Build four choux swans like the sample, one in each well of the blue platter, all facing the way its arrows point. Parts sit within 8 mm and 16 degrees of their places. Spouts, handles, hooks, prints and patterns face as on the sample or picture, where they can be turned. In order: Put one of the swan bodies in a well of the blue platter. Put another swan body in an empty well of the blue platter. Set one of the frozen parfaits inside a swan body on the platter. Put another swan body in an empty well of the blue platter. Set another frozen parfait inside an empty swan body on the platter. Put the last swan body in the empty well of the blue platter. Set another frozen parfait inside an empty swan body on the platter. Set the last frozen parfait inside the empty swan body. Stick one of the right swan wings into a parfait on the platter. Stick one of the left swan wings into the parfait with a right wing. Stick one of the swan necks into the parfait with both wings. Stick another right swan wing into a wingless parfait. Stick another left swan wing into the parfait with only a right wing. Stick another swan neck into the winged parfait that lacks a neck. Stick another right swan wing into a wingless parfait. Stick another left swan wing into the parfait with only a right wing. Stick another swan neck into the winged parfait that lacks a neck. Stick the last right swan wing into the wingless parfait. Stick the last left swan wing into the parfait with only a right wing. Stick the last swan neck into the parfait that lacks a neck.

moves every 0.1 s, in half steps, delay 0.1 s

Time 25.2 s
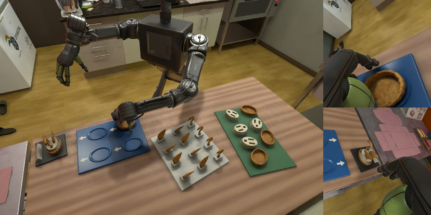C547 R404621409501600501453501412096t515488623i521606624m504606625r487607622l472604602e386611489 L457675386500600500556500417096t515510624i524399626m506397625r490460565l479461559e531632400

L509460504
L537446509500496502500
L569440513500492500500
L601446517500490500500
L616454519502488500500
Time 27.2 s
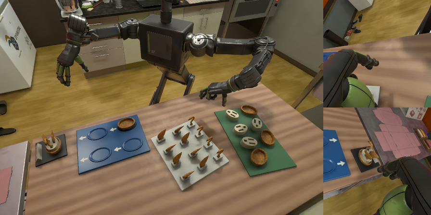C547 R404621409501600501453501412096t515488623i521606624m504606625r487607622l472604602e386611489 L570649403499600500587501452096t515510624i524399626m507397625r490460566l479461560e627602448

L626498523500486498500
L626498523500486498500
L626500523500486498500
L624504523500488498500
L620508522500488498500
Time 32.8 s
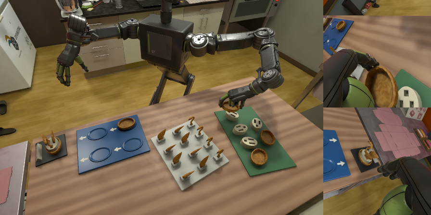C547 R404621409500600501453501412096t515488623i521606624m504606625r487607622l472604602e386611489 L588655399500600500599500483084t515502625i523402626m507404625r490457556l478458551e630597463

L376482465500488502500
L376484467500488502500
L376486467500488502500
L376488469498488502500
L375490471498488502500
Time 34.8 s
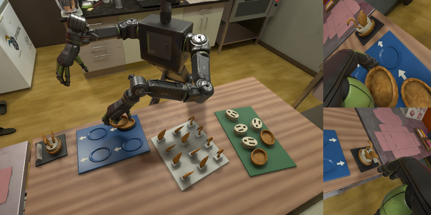C547 R404621409501600501453501412096t515488623i521606624m504606625r487607622l472604602e386611489 L446657373500600501596499527084t515502625i523402626m507404625r490457556l478458551e540627397

L388534488498490502500
L404540490498492502500
L428544493498492500500
L458544494498494500500
L485540495500494502500
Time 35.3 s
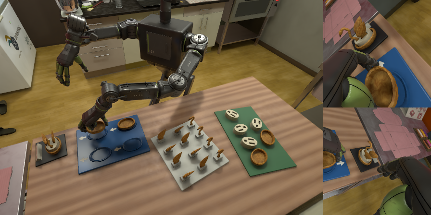C547 R404621409501600501453501412096t515488623i521606624m504606625r487607622l472604602e386611489 L423666372501600500594499533084t515502625i523402626m507404625r490457556l478458551e518627404

L501528494
hold
L504500501
L504498503498500500500
hold
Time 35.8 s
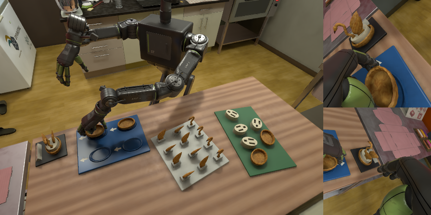C547 R404621409501600501453501412096t515488623i521606624m504606625r487607622l472604602e386611489 L422671371500600500594500535084t515502625i523402626m507404625r490457556l478458551e515629406

hold
hold
hold
L508498499
hold
hold
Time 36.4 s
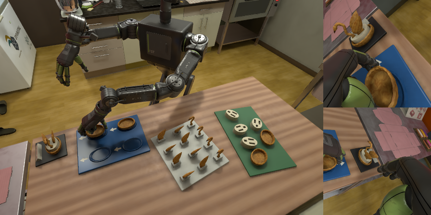C547 R404621409501600501453501412096t515488623i521606624m504606625r487607622l472604602e386611489 L423671371500600499594500535084t515502625i523402626m507404625r490457556l478458551e516629406

L504496501
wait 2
L504498503
L505500505
L505502505498498502500
L505502505496498501500
L505502505
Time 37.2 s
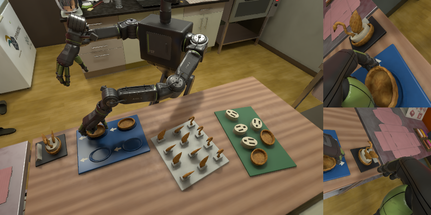C547 R404621409501600501453501412096t515488623i521606624m504606625r487607622l472604602e386611489 L423672371500600499593501536084t515502625i523402626m507404625r490457556l478458551e517630405

L503504505
L502504500
L502504500
L504502503
L504502503
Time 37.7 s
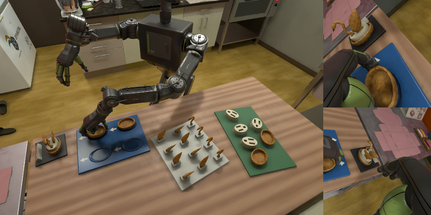C547 R404621409501600501453501412096t515488623i521606624m504606625r487607622l472604602e386611489 L423673372500600498593501536084t515502625i523402626m507404625r490457556l478458551e518631405

L504502501
L502502500
hold
hold
L504498503
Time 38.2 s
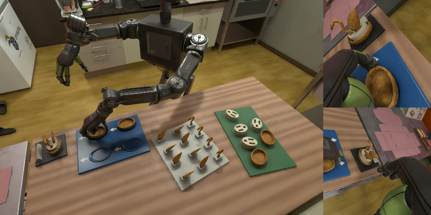C547 R404621409501600501453501412096t515488623i521606624m504606625r487607622l472604602e386611489 L423674372500600498593501536084t515502625i523402626m507404625r490457556l478458551e518631405

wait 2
Lt500497500m500504500
L502496500t501500500m500501500
Lt500502500i500498500m500498500
Lt500504500i500496499m500495500
L504496503t500507499i500495499m500491500r500501502l500501501
Lr500502506l501502505
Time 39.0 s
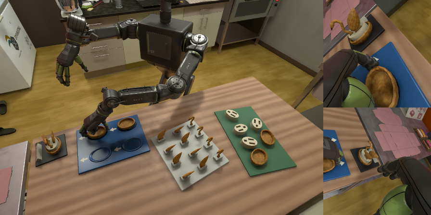C547 R404621409501600501453501412096t515488623i521606624m504606625r487607622l472604602e386611489 L423674372500600498593501536092t515506624i523399626m507400625r490457556l478459551e518631405

Lt500504499m500496500r500501505l500501504
Li500499500l501502504
Lr500500502l501501504
Lr500500502l501500504
Lr500500502
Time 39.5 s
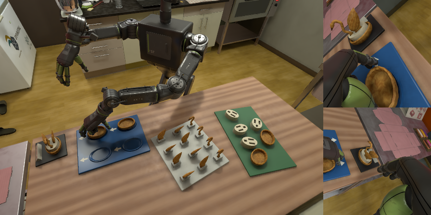C547 R404621409501600501453501412096t515488623i521606624m504606625r487607622l472604602e386611489 L423674372500600498593501536096t515511623i523396625m507394625r490459562l479461557e518631405

Lr500500502
Lr500500502l500500501
hold
Lr500501501
Lr500501501
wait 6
L504488501
L504470501
L522454504500504500500
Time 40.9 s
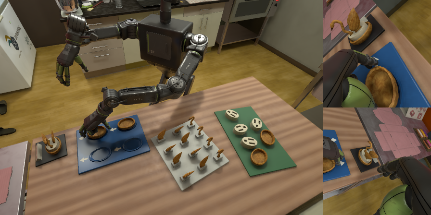C547 R404621409501600501453501412096t515488623i521606624m504606625r487607622l472604602e386611489 L423674372500600498593501536096t515511623i523396625m507394625r490460566l479461560e518631405

L553448512500508500500e556486474
L585450516500512500500e590490466
L608456520500514500500
L620466522500516500500
L624474525502518500500
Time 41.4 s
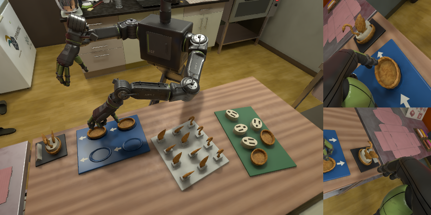C547 R404621409501600501453501412096t515488623i521606624m504606625r487607622l472604602e386611489 L439662374500600497596501529096t515511623i523396625m507394625r490460566l479461560e535628398

L624478525502518498500
L624480525502520498500
L624484525502522498500
L624486525502522498500
L624488525502522498500e610490531
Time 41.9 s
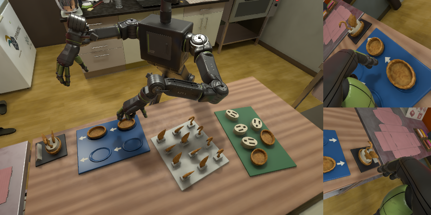C547 R404621409501600501453501412096t515488623i521606624m504606625r487607622l472604602e386611489 L472656380499600497599501511096t515511623i523396625m507394625r490460566l479461560e567630398

L626490523500522500500
L626492523500524500500
L624492525502524498500
L624492525502524498500
L624494525502524498500
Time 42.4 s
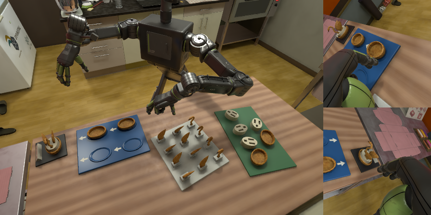C547 R404621409501600501453501412096t515488623i521606624m504606625r487607622l472604602e386611489 L506654386499600498600501490096t515511623i523396625m507394625r490460566l479461560e597626409

L624496525500524498500
L622498524500524498500
L624498525502524498500
L624498523502524498500
L624502523500522498500
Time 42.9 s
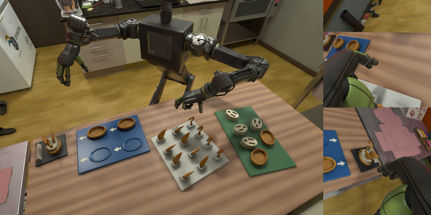C547 R404621409501600501453501412096t515488623i521606624m504606625r487607622l472604602e386611489 L539653392499600499595500469096t515511623i523396625m507394625r490460566l479461560e618615429

L624504523500522498500e534450571
L624506525500520498500e525458566
L622508524500520498500e518464558
L620514524500518498500e513470551
L618518524500518498500
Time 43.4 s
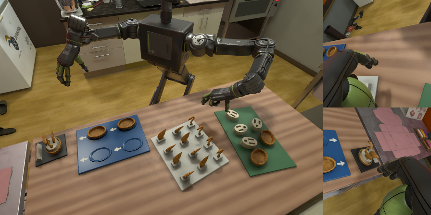C547 R404621409501600501453501412096t515488623i521606624m504606625r487607622l472604602e386611489 L573654398499600499587500450096t515511623i523396625m507394625r490460566l479461560e627602448

L606522522500516498500
L586528518500514498500
L557532511500512498500
L528532505500508498500
L508524503500506498500
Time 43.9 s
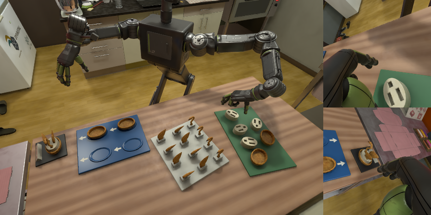C547 R404621409500600501453501412096t515488623i521606624m504606625r487607622l472604602e386611489 L598662402499600499579500439096t515511623i523396625m507394625r490460566l479461560e629598455

L500510502
hold
hold
hold
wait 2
L495498503
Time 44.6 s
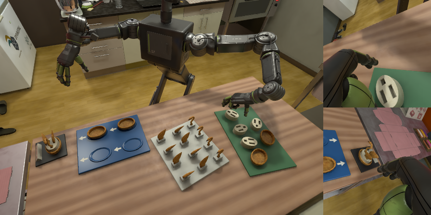C547 R404621409501600501453501412096t515488623i521606624m504606625r487607622l472604602e386611489 L599665402500600500577500437096t515511623i523396625m507394625r490460566l479461560e629598454

hold
L497498504
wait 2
Lt500498501i500501500m500501500
L498504500t500491501i500510500m500512500
L498512498
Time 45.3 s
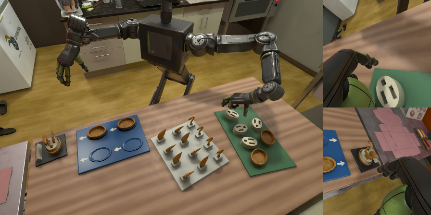C547 R404621409500600501453501412096t515488623i521606624m504606625r487607622l472604602e386611489 L599665403500600500577500437096t515510624i523399626m507395625r490460566l479461560e629599453

L500526498i500503499m500505500
L500532500t499498500m499500500
L500526502t500494501i500502500m500503500l500500499
L499516504t500498500i500502500m500503500l501500500
L497506504t500496500i500502500l500500499
